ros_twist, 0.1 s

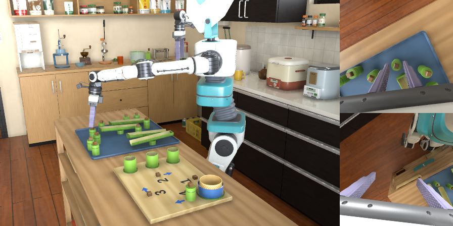R 299 -270 374, 0 0 -100, 0 100 0, 128. L 665 305 86, 16 6 -99, 34 -94 0, 42. Base. Camera -137 1858 656, 22 -93 -29, -97 -23 -1

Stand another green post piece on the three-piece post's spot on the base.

right_twist: {linear: {x: 0.000, y: 0.000, z: 0.000}, angular: {x: 0.00, y: 0.00, z: 0.00}}
right_gripper: {position: 0.128}
left_twist: {linear: {x: -0.002, y: 0.002, z: -0.125}, angular: {x: 0.00, y: 0.00, z: 0.00}}
left_gripper: {position: 0.042}
cmd_vel: {linear: {x: 0.000, y: 0.000}, angular: {z: 0.00}}
